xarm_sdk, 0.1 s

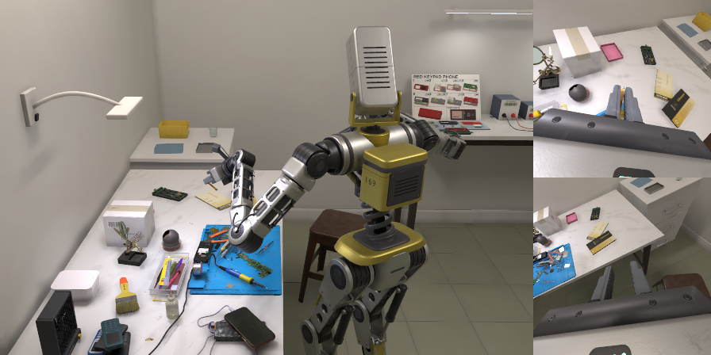R 488 -229 298, 61 55 -57, 67 -74 0, 30. L 451 384 243, 76 31 -57, 37 -93 0, 8. Base. Camera -1118 1039 991, 80 -45 -40, -49 -87 0
right.set_servo_cartesian([487.6, -229.3, 298.4, 179.5, -55.2, 42.8])
right.set_gripper_position(232)
left.set_servo_cartesian([450.7, 384.3, 242.9, -179.6, -55.0, 21.6])
left.set_gripper_position(60)
base.move(0.0, 0.0, 0.0)

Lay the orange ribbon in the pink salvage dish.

right.set_servo_cartesian([490.1, -230.0, 296.6, 179.8, -55.1, 42.5])
left.set_servo_cartesian([453.6, 382.8, 241.3, -179.4, -54.8, 21.5])
left.set_gripper_position(53)
base.move(38.9, -1.4, -4.2)
